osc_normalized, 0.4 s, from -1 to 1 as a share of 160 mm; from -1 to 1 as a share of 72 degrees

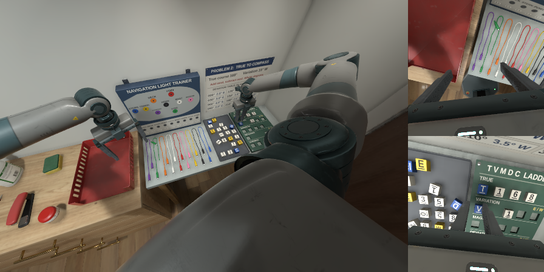R 416 -659 57, 0 0 -100, -39 -92 0, 33. L 560 -21 222, 0 0 -100, 0 -100 0, 128. Base. Camera 109 -53 751, 43 -39 -81, -67 -74 0

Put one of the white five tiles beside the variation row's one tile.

[0.319, 0.487, 0.002, 0.001, 0.003, 0.015, 0.49, 0.000, 0.000, 0.000, 0.000, 0.000, 0.000, -1.00, 0.000, 0.000, 0.000]
